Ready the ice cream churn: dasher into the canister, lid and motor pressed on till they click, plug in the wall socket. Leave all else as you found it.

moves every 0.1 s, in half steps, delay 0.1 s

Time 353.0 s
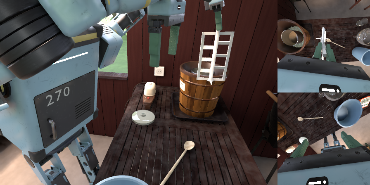C527 R515533354500600500454500411110e460511310 L583526437527596488457501410015e507498484

B489538510
B489537511
B488537511
B489536510
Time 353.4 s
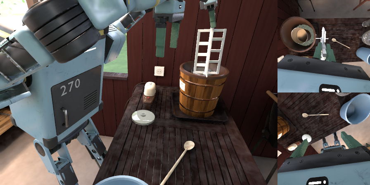C527 R519533374500600500456500410110e466511328 L585526460527596489460501408015e507498503

B490534509
B490532509
B491529509
B492526508
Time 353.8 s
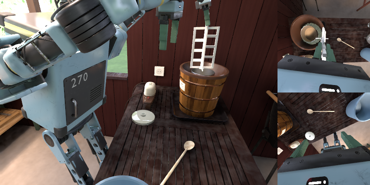C527 R523533393500600500459500409110e471511345 L586526480528596490463501407015e507498522

B493523506
B494520505
L499500497 B496515504
B497510503
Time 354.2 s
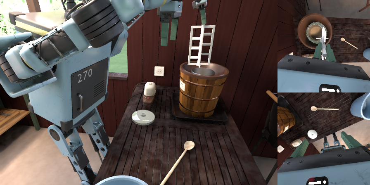C527 R525533407500600500461500408110e474511359 L586526495528596490465501406015e506498536

B498506502
hold
hold
hold
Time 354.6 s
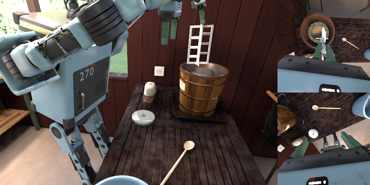C527 R525533410500600500462500408110e475511360 L586526498528596490465501406015e506498538

hold
hold
hold
hold
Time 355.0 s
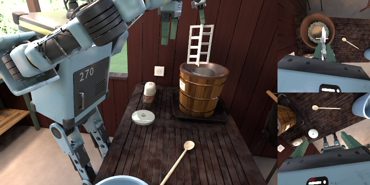C527 R525533409500600500462500408110e475511360 L586526498528596490465501406015e506498538

hold
hold
hold
hold
